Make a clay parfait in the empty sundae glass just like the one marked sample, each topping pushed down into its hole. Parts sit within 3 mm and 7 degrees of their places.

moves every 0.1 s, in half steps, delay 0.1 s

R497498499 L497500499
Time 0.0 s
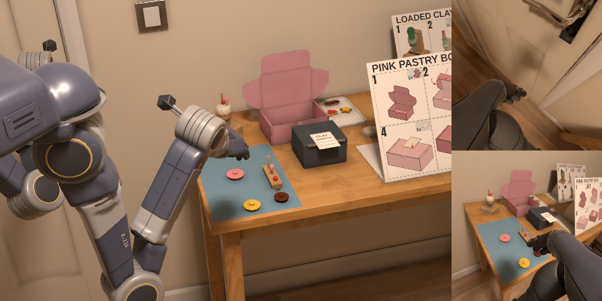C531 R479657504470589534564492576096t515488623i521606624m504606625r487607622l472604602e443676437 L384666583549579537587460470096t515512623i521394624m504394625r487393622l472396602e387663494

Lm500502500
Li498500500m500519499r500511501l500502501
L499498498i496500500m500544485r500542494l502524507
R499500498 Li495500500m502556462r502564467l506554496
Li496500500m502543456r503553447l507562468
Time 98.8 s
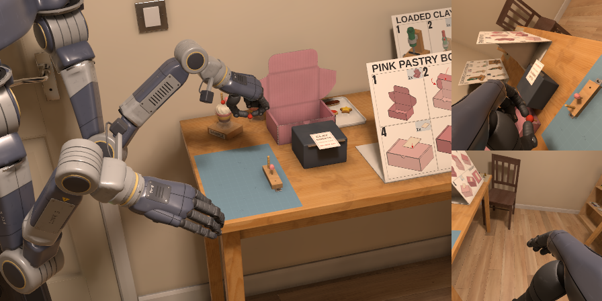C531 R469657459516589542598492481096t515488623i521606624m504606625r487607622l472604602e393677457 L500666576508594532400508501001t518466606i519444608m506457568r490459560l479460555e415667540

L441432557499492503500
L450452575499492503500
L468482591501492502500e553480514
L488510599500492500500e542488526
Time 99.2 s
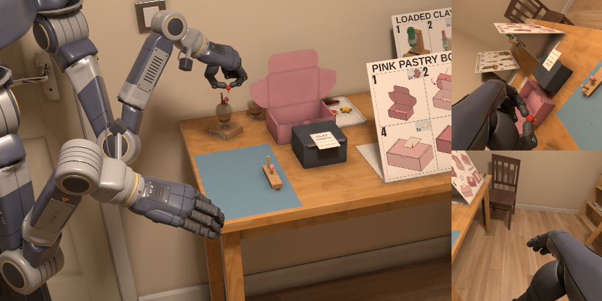C531 R469657459516589542598492481096t515488623i521606624m504606625r487607622l472604602e393677457 L488651588505594533400507495001t518466606i519444608m506457568r490459560l479460555e426662538

L504532600500494500500e531498536
L515546599e525506541
L522556596502498499500e518508542
L527560592502496499500e515506540
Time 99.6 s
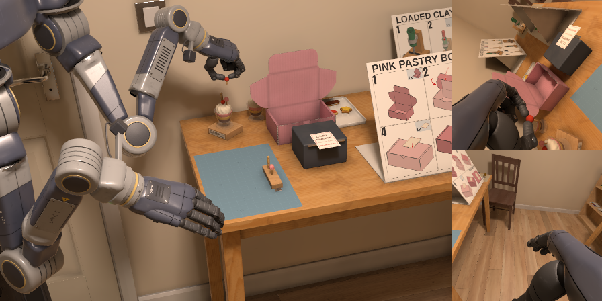C531 R469657459516589542598492481096t515488623i521606624m504606625r487607622l472604602e393677457 L488657610503594533401507491001t518466606i519444608m506457568r490459560l479460555e434661545

L530562585e517502539
L532562584
L535564581501498497500
L536566578
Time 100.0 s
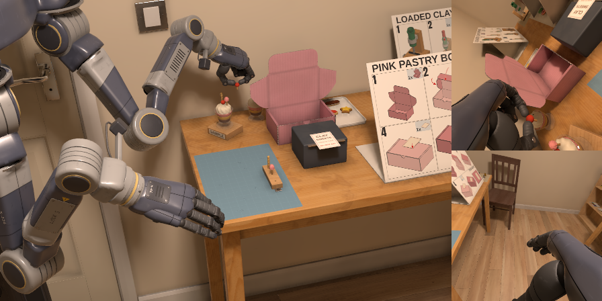C531 R469657459516589542598492481096t515488623i521606624m504606625r487607622l472604602e393677457 L495671629503594533401506490001t518466606i519444608m506457568r490459560l479460555e438661554

L535560572
L530552561
L519538540502498499500e512492521
L509524518
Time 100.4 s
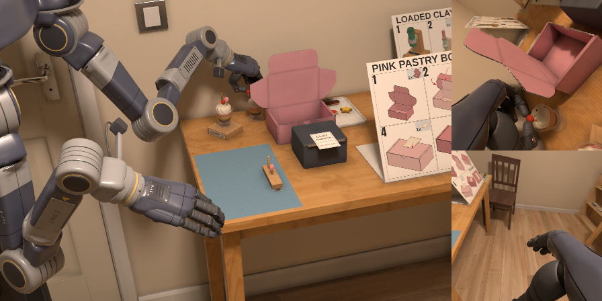C531 R469657459516589542598492481096t515488623i521606624m504606625r487607622l472604602e393677457 L503684645503595533401507489001t518466606i519444608m506457568r490459560l479460555e442660564

L504510503
hold
L499500498
hold
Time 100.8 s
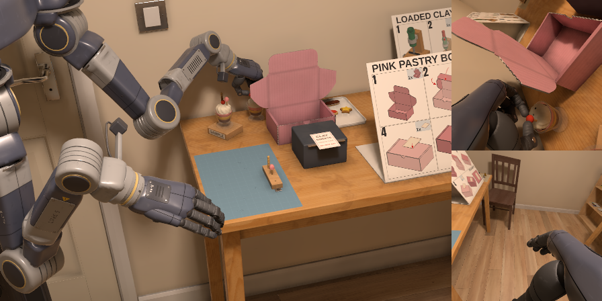C531 R469657459516589542598492481096t515488623i521606624m504606625r487607622l472604602e393677457 L504687647502594533401507488001t518466606i519444608m506457568r490459560l479460555e443659565

hold
L503498501497500499500
L505496502494500496500
L507494505493500495500
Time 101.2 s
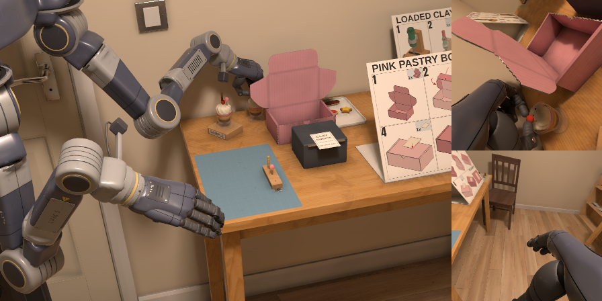C531 R469657459516589542598492481096t515488623i521606624m504606625r487607622l472604602e393677457 L505687647503595532401507488001t518466606i519444608m506457568r490459560l479460555e443659565

L507494505493500495500
L507496505494500496500
L504498505495500498500
L504500503
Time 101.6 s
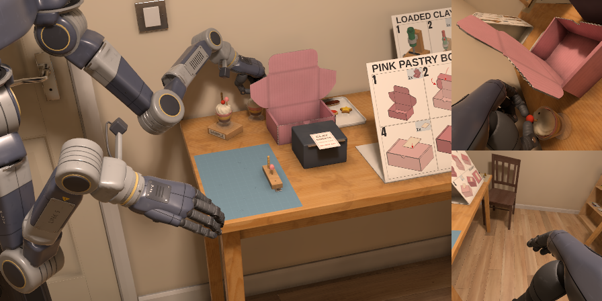C531 R469657459516589542598492481096t515488623i521606624m504606625r487607622l472604602e393677457 L507687649506596527401510487001t518466606i519444608m506457568r490459560l479460555e446657567

L501504502
hold
L498502501
L498504501
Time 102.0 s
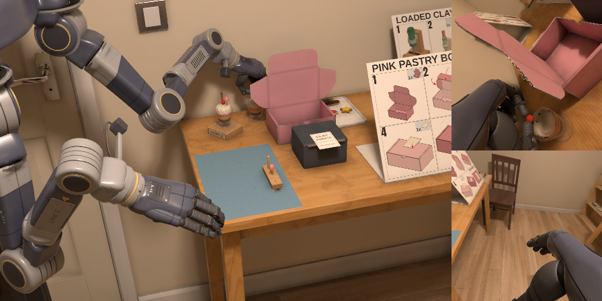C531 R469657459516589542598492481096t515488623i521606624m504606625r487607622l472604602e393677457 L507687649506596526401510487001t518466606i519444608m506457568r490459560l479460555e446657568

hold
hold
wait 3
L496498497
hold
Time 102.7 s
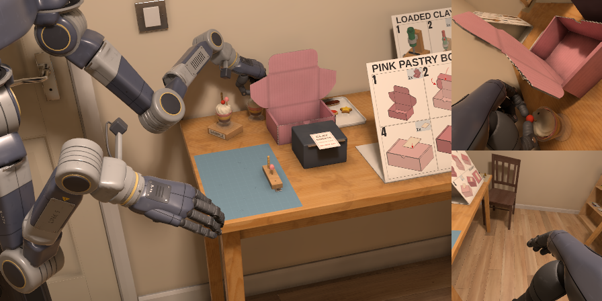C531 R469657459516589542598492481096t515488623i521606624m504606625r487607622l472604602e393677457 L507688649506596526401510487001t518466606i519444608m506457568r490459560l479460555e446657568

hold
hold
L498500501
L498504501
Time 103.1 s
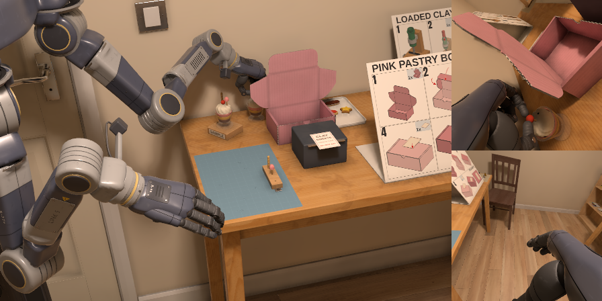C531 R469657459516589542598492481096t515488623i521606624m504606625r487607622l472604602e393677457 L507688649506596526401510487001t518466606i519444608m506457568r490459560l479460555e446657568

L497504499
L497504499
hold
hold
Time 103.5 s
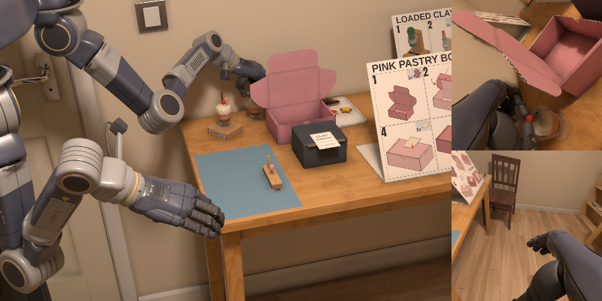C531 R469657459516589542598492481096t515488623i521606624m504606625r487607622l472604602e393677457 L507689649506596526401510487001t518466606i519444608m506457568r490459560l479460555e445657568

hold
Lt500499500i500501500
Lt499500500i500501500
L499496498t500502500i500498500
L499492498t500504501i500497499
L497484499t501505501i500495500
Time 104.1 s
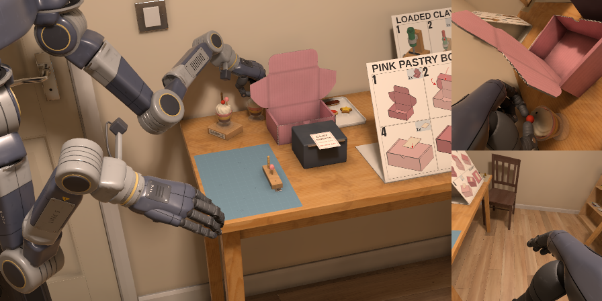C531 R469657459516589542598492481096t515488623i521606624m504606625r487607622l472604602e393677457 L507689649506596526401510487002t517467606i519443608m506457568r490459560l479460555e445657568

L498478501t500504500i499493500m500500503r500500502l500500502
L498478501m500500504r500500503l500501503
L497484499i499496500m500500505
L497490499r500500502l500501503
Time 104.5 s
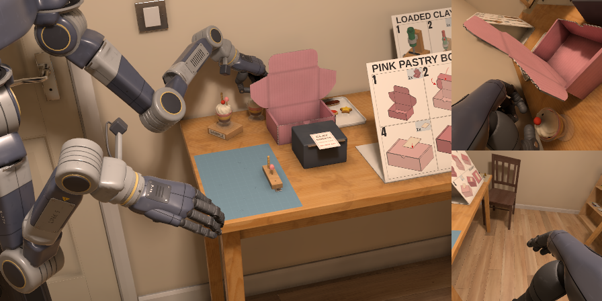C531 R469657459516589542598492481096t515488623i521606624m504606625r487607622l472604602e393677457 L507685649506596526401510487010t518472606i518436608m506457571r490459563l478460557e447656568

Lr500500502
Lm500500501
Lr500500502
L497496499
L491490495
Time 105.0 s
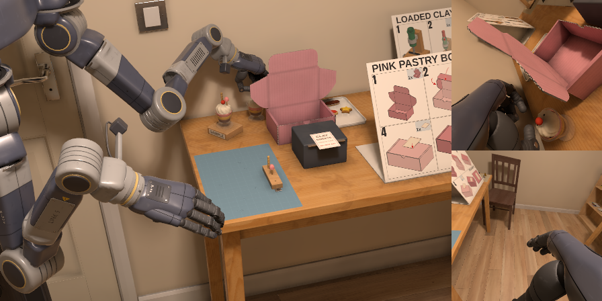C531 R469657459516589542598492481096t515488623i521606624m504606625r487607622l472604602e393677457 L507684649506596526401510487011t518472606i518435608m506457574r490459565l478461559e447656568

L480478492
L463460483500502500500e500500487
L447446472e498500483
L442440455498504501500e492504475
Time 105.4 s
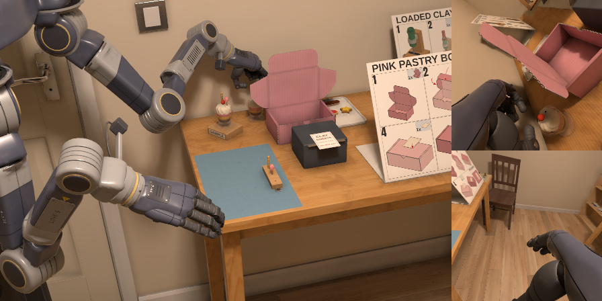C531 R469657459516589542598492481096t515488623i521606624m504606625r487607622l472604602e393677457 L503680647506596527401510488011t518472606i518435608m506457574r490459566l478461559e446656567

L444442436498506501500e487508469
L461460415499506503500e476514454
L482482400497506504500e461520443
L504504394497506504500e447524441
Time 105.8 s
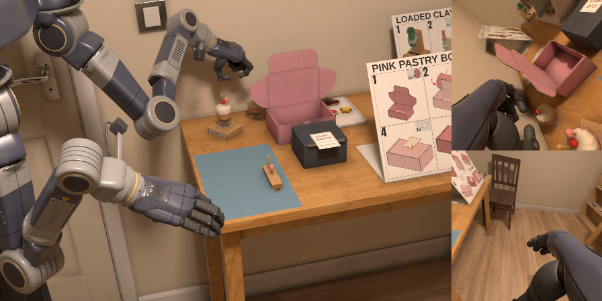C531 R469657459516589542598492481096t515488623i521606624m504606625r487607622l472604602e393677457 L492668634507596526401510491011t518472606i518435608m506457574r490459566l478461559e443659559

L518520396499506503500e438524446
L527532400499506503500e437522453
L532538405499506503500
L535542407499506503500
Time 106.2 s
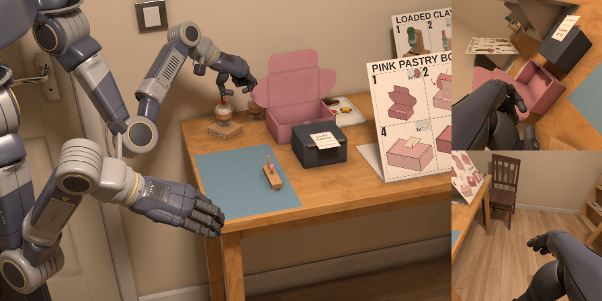C531 R469657459516589542598492481096t515488623i521606624m504606625r487607622l472604602e393677457 L495672611506596526400508496011t518472606i518435608m506457574r490459566l478461560e430664547

L536542409498506501500
L536544409498506501500
L537546411498506501500e466504481
L537546411498506501500e474500479
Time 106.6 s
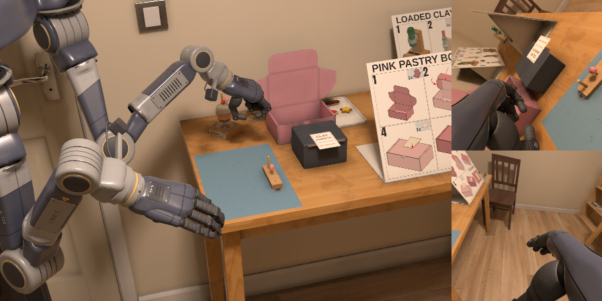C531 R469657459516589542598492481096t515488623i521606624m504606625r487607622l472604602e393677457 L503681591506597525400506500011t518472606i518435608m506457574r490459566l478461560e418668543

L535546412498506501500e481498483
L531542416500506500500e486496485
L526536425500504500500
L519526447
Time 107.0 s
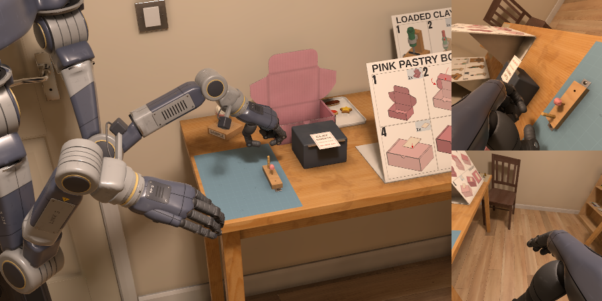C531 R469657459516589542598492481096t515488623i521606624m504606625r487607622l472604602e393677457 L511691572506597524400505504011t518472606i518435608m506457574r490459566l478461560e413667539

L511516468500502500500
L504506485
hold
hold
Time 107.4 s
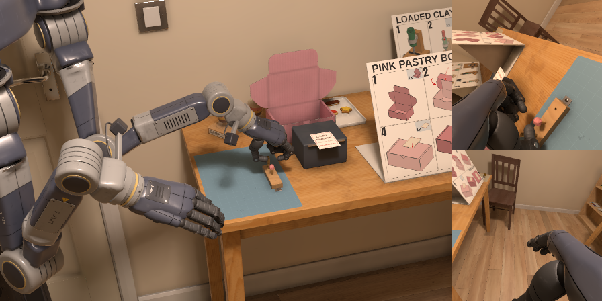C531 R469657459516589542598492481096t515488623i521606624m504606625r487607622l472604602e393677457 L514696563506597524400504505011t518472606i518435608m506457574r490459566l478461559e412667537

hold
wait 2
L498500505
hold
hold
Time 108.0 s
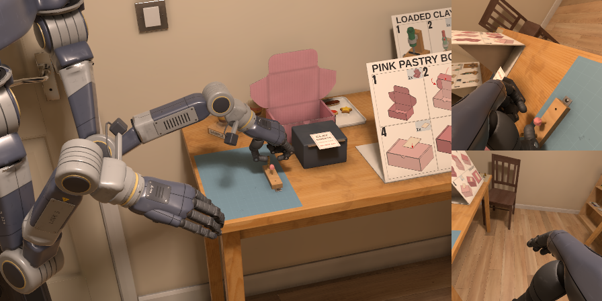C531 R469657459516589542598492481096t515488623i521606624m504606625r487607622l472604602e393677457 L514696564506597524400505506011t518472606i518435608m506457574r490459566l478461560e412667537

hold
L497506499
L496514500
L496520500
L496522500
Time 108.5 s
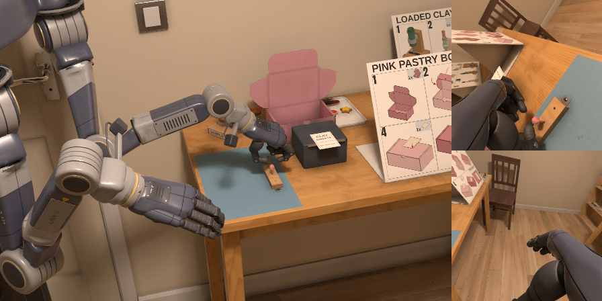C531 R469657459516589542598492481096t515488623i521606624m504606625r487607622l472604602e393677457 L513697564506597524400505506011t518472606i518435608m506457574r490459566l478461560e412667538

L497520499
L498514501
L498506501
hold
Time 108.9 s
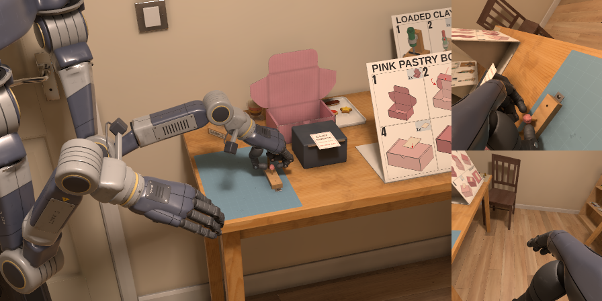C531 R469657459516589542598492481096t515488623i521606624m504606625r487607622l472604602e393677457 L513702563506597524400505506011t518472606i518435608m506457574r490459566l478461559e410668540

hold
Lt500496500i500504500
Lt500495500i500505500
Li500505500
Li501505500
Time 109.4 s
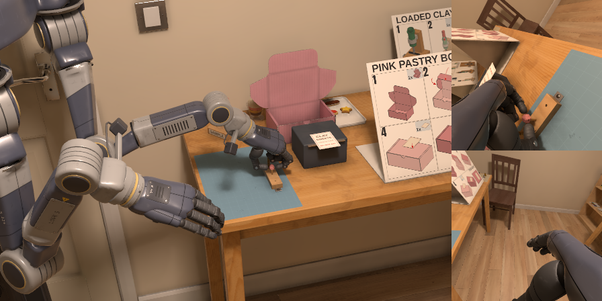C531 R469657459516589542598492481096t515488623i521606624m504606625r487607622l472604602e393677457 L513702563506597524400505506007t518469606i518437608m506457574r490459566l478461559e410668540

Li501505500
Lt500498500i501505500
Lt500501499i500501499m500500499r500500499
Lt501500498m500500497r500500497l501500498
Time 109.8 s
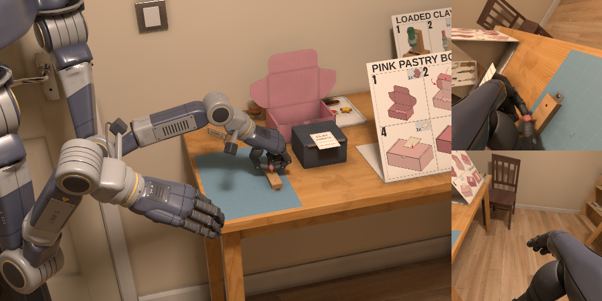C531 R469657459516589542598492481096t515488623i521606624m504606625r487607622l472604602e393677457 L513702563506597524400505506003t517467607i519442608m506457574r490459566l478461560e410668540

Lt500497498i500503498
Li500503499m500500497r500500497l501500497
Lt500497500m500500497r500500497
Ll500499498
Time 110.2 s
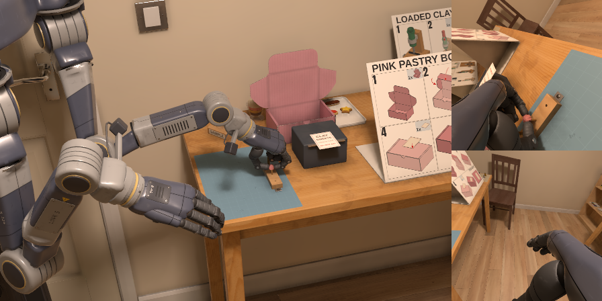C531 R469657459516589542598492481096t515488623i521606624m504606625r487607622l472604602e393677457 L513702563506597524400505506002t518467605i518443608m506457571r490459563l479461557e410668540

hold
Ll500499499
hold
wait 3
L498492501
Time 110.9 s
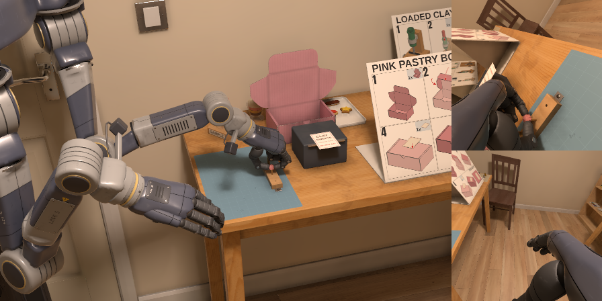C531 R469657459516589542598492481096t515488623i521606624m504606625r487607622l472604602e393677457 L513702563506597524400505506002t518466606i518442608m506457569r490459561l479460555e410668540

L498484501
L499476503
L497468504
L492458515
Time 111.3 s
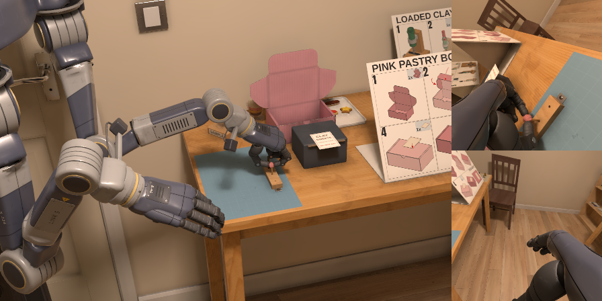C531 R469657459516589542598492481096t515488623i521606624m504606625r487607622l472604602e393677457 L513699563506597524400505506002t518466606i518442608m506457569r490459561l479460555e411668539

L484452530498498501500
L474444552498496501500e517492494
L468440571500494500500e522490496
L462444583500494500500
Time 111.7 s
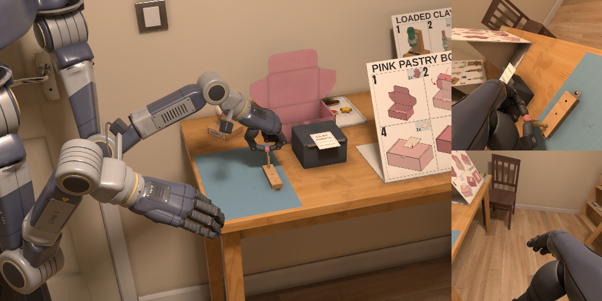C531 R469657459516589542598492481096t515488623i521606624m504606625r487607622l472604602e393677457 L510689570505597524400505504002t518466606i518442608m506457569r490459561l479460555e413667538

L461450590501494502500
L463456593501494502500
L464462595500494500500
L463466598500494500500e554486520
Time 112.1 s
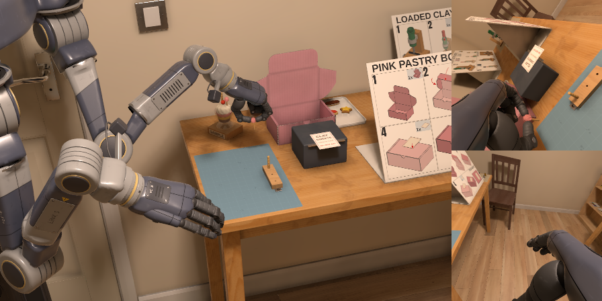C531 R469657459516589542598492481096t515488623i521606624m504606625r487607622l472604602e392676457 L503677589504597524400504500002t518466606i518442608m506457569r490459561l479460555e420665540

L464468600500494500500e561480524
L466470599500492500500e563478534
L468474600500492500500e561478544
L475480603500492500500e561474553
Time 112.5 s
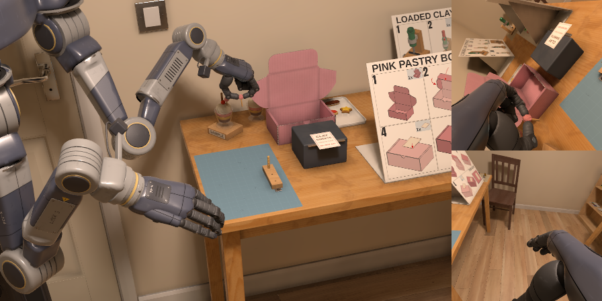C531 R469657459516589542598492481096t515488623i521606624m504606625r487607622l472604602e393677457 L495670610503597524400504495002t518466606i518442608m506457569r490459561l479460555e433662546

L482486604500492500500e558472561
L498500601500492500500e549474561
L514514593502492499500e539478557
L538534573502494499500e523486542
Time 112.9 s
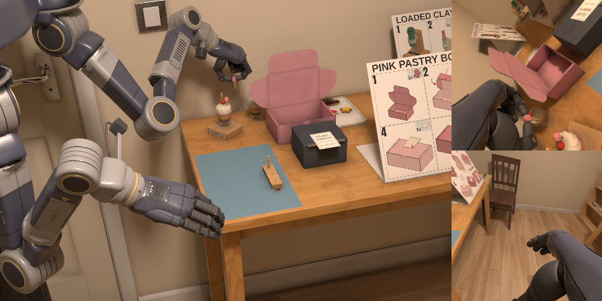C531 R469657459516589542598492481096t515488623i521606624m504606625r487607622l472604602e393677457 L493668633501597524401504489002t518466606i518442608m506457569r490459561l479460555e445656559

L557550548502494499500e511492528
L559554525e503496512
L546550509502498499500
L527540500
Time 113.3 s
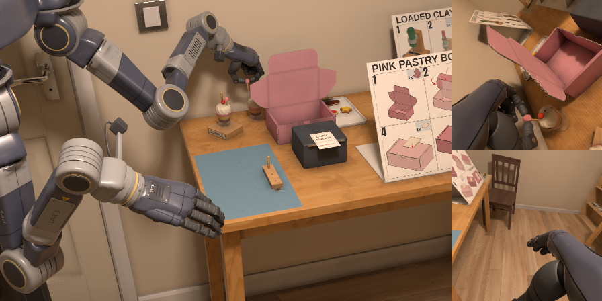C531 R469657459516589542598492481096t515488623i521606624m504606625r487607622l472604602e393677457 L503677645500597524401504485002t518466606i518442608m506457569r490459561l479460555e449653566

L508530498
L501516497
hold
hold
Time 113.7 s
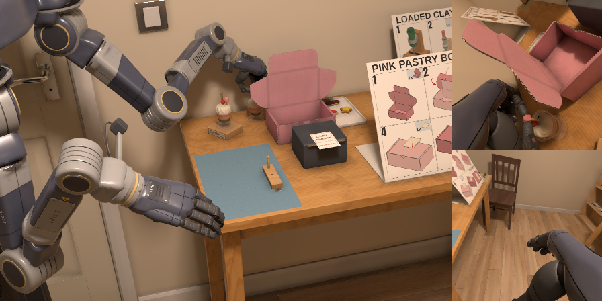C531 R469657459516589542598492481096t515488623i521606624m504606625r487607622l472604602e392676457 L506684645500597524401504485002t518466606i518442608m506457569r490459561l479460555e448655566

hold
hold
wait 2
L498498496
hold
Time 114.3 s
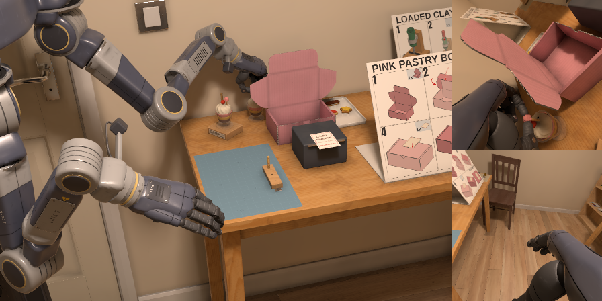C531 R469657459516589542598492481096t515488623i521606624m504606625r487607622l472604602e393676457 L507684645500597524401504485002t518466606i518442608m506457569r490459561l479460555e448655566

hold
hold
L502500504499500503500
L505500506496500506500
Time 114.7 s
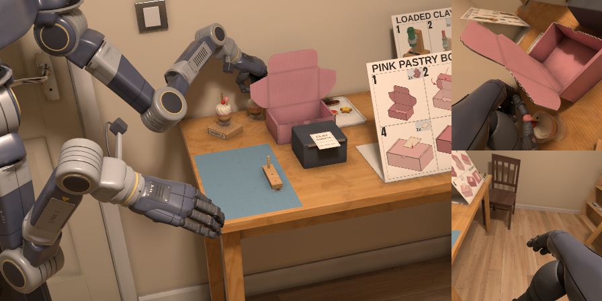C531 R469657459516589542598492481096t515488623i521606624m504606625r487607622l472604602e393676457 L507684645500597524401504485002t518466606i518442608m506457569r490459561l479460555e448655565

L508500507496500506500
L508500507496500506500
L506502504
L501502502
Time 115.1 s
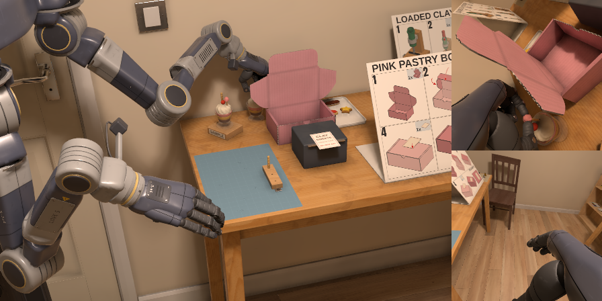C531 R469657459516589542598492481096t515488623i521606624m504606625r487607622l472604602e392676457 L509685646495598522401499485002t518466606i518442608m506457569r490459561l479460555e450652568

L498504501
L498504501
L498504501
hold
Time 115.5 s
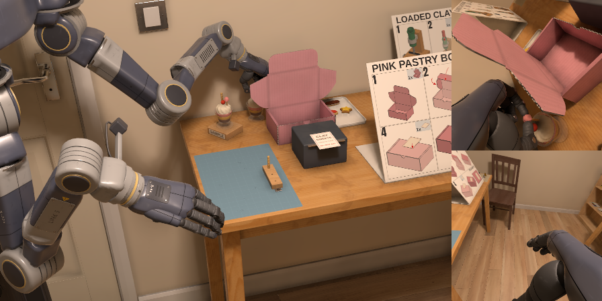C531 R469657459516589542598492481096t515488623i521606624m504606625r487607622l472604602e392676457 L509686646495598522401499485002t518466606i518442608m506457569r490459561l479460555e451652569

L497500499
hold
hold
hold
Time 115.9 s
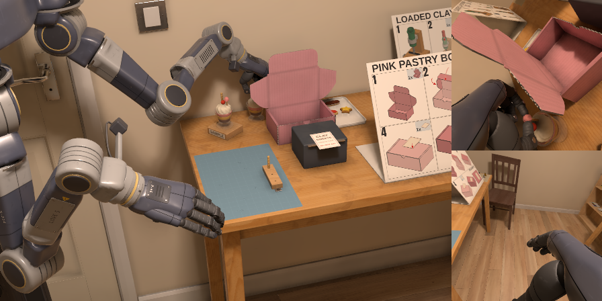C531 R469657459516589542598492481096t515488623i521606624m504606625r487607622l472604602e392676457 L509686647495598522401499485002t518466606i518442608m506457569r490459561l479460555e450652569

L498502501
L498506501
L497508499
L499506498
